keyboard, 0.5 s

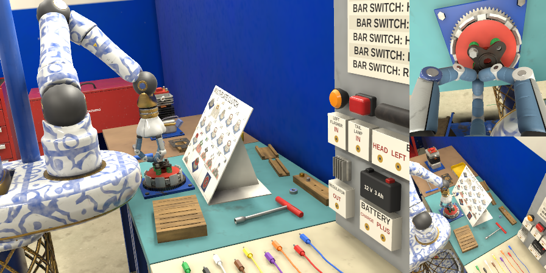R -200 474 1390, 1 100 0, -37 0 -93, 4, tips 0 -11 132, 8 5 132, -9 5 133. Base. Camera 1355, -2 28 96, 100 9 0

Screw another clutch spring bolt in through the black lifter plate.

> r2 w1 e23 x1 thumb 0 -8 4 index 12 6 9 middle -11 8 8
